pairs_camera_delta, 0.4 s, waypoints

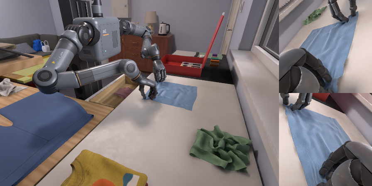R 45 17 861, 4 87 49, 95 -19 26, 15, tips 17 30 124, 25 62 125, 6 62 124, -14 62 121. L 128 -93 1071, 1 91 40, -39 -37 85, 14, tips 17 -31 124, 25 -62 124, 6 -62 124, -14 -62 121. Base. Camera 1199, 0 -88 -47

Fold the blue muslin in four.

R: position x=-3 y=+1 z=-1 grip=+11 thumb thumb_x=+0 thumb_y=-6 thumb_z=-1 index index_x=+0 index_y=+7 index_z=+0 middle middle_x=+0 middle_y=+7 middle_z=+0 ring ring_x=+0 ring_y=+7 ring_z=+0 | L: position x=-2 y=-2 z=+4 grip=+11 thumb thumb_x=+0 thumb_y=+7 thumb_z=+0 index index_x=+0 index_y=-7 index_z=+0 middle middle_x=+0 middle_y=-7 middle_z=+0 ring ring_x=+0 ring_y=-6 ring_z=+0 | base forward=+0 left=+0 turn_left=+0.0
